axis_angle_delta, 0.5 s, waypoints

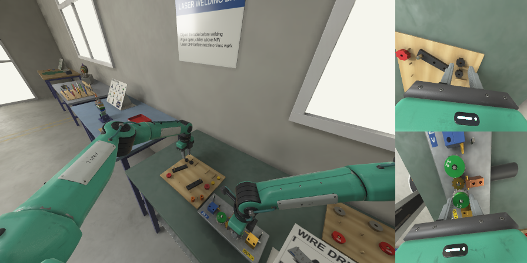R 420 -59 83, 0 -1 -100, 89 -46 1, 39. L 779 272 64, 0 -1 -100, 92 -38 1, 36. Base. Camera 143 24 689, 81 22 -55, 26 -96 0

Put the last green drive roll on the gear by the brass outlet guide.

right position: 0.0 0.0 -1.0; gripper: 2.8
left position: 0.0 0.0 0.0
base: 0.0 0.0 0.0
